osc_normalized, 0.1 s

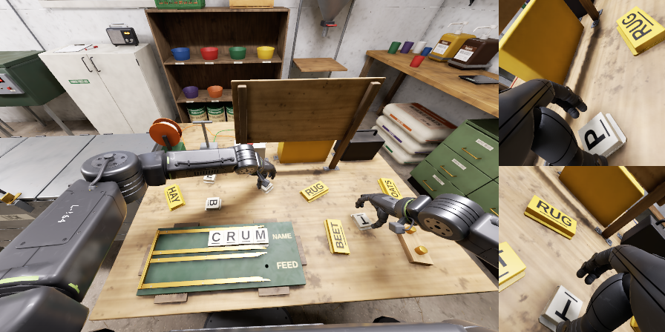R 369 -380 55, 0 0 -100, 99 11 0, 56, tips 13 5 104, 20 74 105, 5 74 105, -8 34 55, -18 33 50. L 527 -78 37, 0 0 -100, -70 71 0, 56, tips 13 -5 104, 20 -74 105, 6 -74 105, -9 -34 56, -18 -33 50. Base. Camera 133 -5 539, 69 -2 -72, -3 -100 0

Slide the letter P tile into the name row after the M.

[0.000, 0.000, 0.000, 0.000, 0.000, 0.000, -0.39, 0.000, 0.000, 0.000, 0.000, 0.000, 0.000, 0.000, 0.000, 0.000, 0.000, 0.000, 0.000, 0.000, 0.000, 0.000, 0.000, 0.002, -0.030, 0.000, 0.000, 0.000, -0.15, 0.000, -0.008, 0.000, 0.000, 0.008, 0.000, 0.000, 0.008, 0.000, 0.000, 0.000, 0.000, 0.000, 0.000, 0.000, 0.000, 0.000, 0.000]
